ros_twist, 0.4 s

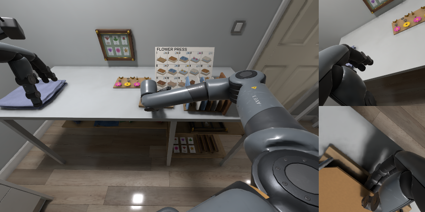R 657 -221 53, 81 -37 -45, -42 17 -89, 13, tips 17 32 124, 25 62 125, 6 61 125, -13 40 66. L 497 162 355, 0 0 -100, -100 0 0, 96, tips 17 13 122, 29 -106 123, 6 -107 125, -18 -107 121. Base. Head -22 43. Camera 127 -31 546, 67 -27 -69, -37 -93 0

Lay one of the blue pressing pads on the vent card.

right_twist: {linear: {x: -0.041, y: 0.018, z: 0.013}, angular: {x: 0.00, y: 0.00, z: 0.00}}
right_gripper: {position: 0.013}
right_thumb: {thumb_x: 0.000, thumb_y: 0.000, thumb_z: 0.000}
right_index: {index_x: 0.000, index_y: 0.000, index_z: 0.000}
right_middle: {middle_x: 0.000, middle_y: 0.000, middle_z: 0.000}
right_ring: {ring_x: 0.000, ring_y: 0.000, ring_z: 0.000}
left_twist: {linear: {x: 0.000, y: 0.000, z: 0.000}, angular: {x: 0.00, y: 0.00, z: 0.00}}
left_gripper: {position: 0.096}
left_thumb: {thumb_x: 0.000, thumb_y: 0.000, thumb_z: 0.000}
left_index: {index_x: 0.000, index_y: 0.000, index_z: 0.000}
left_middle: {middle_x: 0.000, middle_y: 0.000, middle_z: 0.000}
left_ring: {ring_x: 0.000, ring_y: 0.000, ring_z: 0.000}
cmd_vel: {linear: {x: 0.000, y: 0.000}, angular: {z: 0.000}}
head: {pan: 0.00, tilt: 0.00}
